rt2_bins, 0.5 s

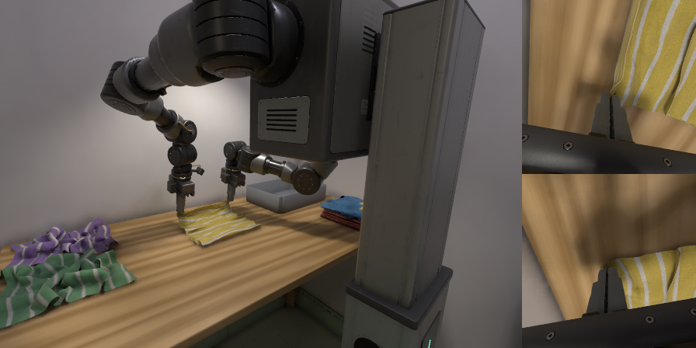R 593 -105 66, 18 0 -98, -98 0 -18, 1. L 593 117 66, 19 0 -98, -98 0 -19, 2. Base. Camera -259 496 391, 72 -66 -21, -67 -74 2

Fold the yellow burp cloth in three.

0 88 128 147 128 92 128 255 87 128 147 128 92 127 255 128 128 128
